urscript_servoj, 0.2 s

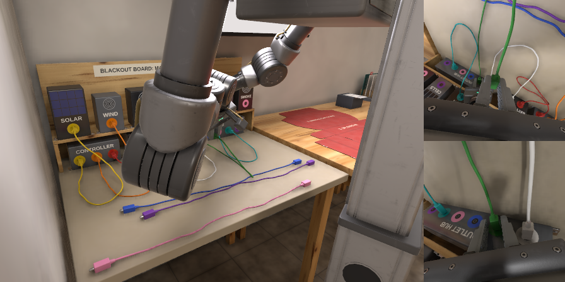R joints 34 9 -61 55 -10 -86 72, 559 -237 40, 22 -57 -79, 30 81 -50, 25. L joints 9 12 -62 112 -10 -69 62, 346 -61 154, 39 -45 -80, 32 88 -34, 14. Torso joints 917. Base. Camera -109 540 437, 56 -73 -38, -79 -61 2
servoj([0.5987, 0.1629, -1.0575, 0.9651, -0.1821, -1.4973, 1.2596]) # right
rq_move(197) # right
servoj([0.1572, 0.2180, -1.0850, 1.9571, -0.1710, -1.2063, 1.0903]) # left
rq_move(223) # left
set_torso([0.917])
set_base([0.000, 0.000, 0.0000])

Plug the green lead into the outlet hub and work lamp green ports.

servoj([0.5927, 0.1656, -1.0559, 0.9913, -0.1826, -1.5187, 1.2617]) # right
rq_move(255) # left
